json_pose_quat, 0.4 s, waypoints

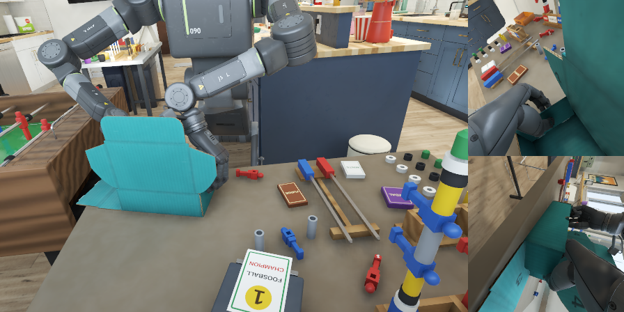R 489 -159 41, 86 -4 -51, 6 100 1, 0, tips 12 44 120, 24 56 124, 4 55 123, -10 43 56, -22 41 51. L 495 46 52, 20 -24 -95, -17 -96 21, 13, tips 15 -31 124, 23 -59 125, 6 -58 124, -10 -41 60, -22 -40 54. Base. Camera 1056 201 450, -87 -12 -48, -11 99 -5
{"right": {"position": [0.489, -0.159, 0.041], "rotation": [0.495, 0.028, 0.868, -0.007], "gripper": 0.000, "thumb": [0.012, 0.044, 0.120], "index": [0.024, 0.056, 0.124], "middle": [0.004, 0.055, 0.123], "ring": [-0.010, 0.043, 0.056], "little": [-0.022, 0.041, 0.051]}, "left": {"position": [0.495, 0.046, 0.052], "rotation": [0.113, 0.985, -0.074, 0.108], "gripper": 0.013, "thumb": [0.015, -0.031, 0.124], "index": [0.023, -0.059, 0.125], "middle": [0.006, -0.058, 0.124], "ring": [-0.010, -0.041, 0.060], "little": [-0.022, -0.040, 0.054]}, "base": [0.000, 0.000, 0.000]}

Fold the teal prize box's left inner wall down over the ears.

{"right": {"position": [0.487, -0.161, 0.028], "rotation": [0.493, 0.022, 0.870, -0.011], "thumb": [0.019, 0.066, 0.109], "index": [0.021, 0.041, 0.117], "middle": [0.005, 0.044, 0.117], "little": [-0.021, 0.041, 0.051]}, "left": {"position": [0.494, 0.043, 0.041], "rotation": [0.058, 0.990, -0.068, 0.111], "gripper": 0.000, "thumb": [0.016, -0.056, 0.115], "index": [0.022, -0.052, 0.122], "middle": [0.006, -0.053, 0.122], "ring": [-0.010, -0.042, 0.059], "little": [-0.021, -0.041, 0.053]}}
